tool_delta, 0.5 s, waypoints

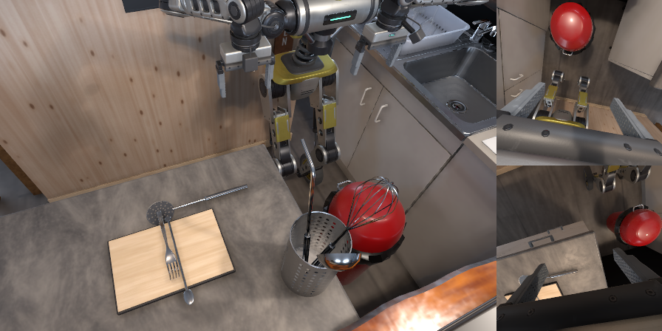R 7 535 667, 2 100 -1, 95 -2 31, 110. L 365 543 782, 0 100 0, -93 0 -36, 110. Camera 759, 2 79 61, 100 -3 0

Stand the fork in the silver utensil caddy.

R475449504484490559500 L500500500
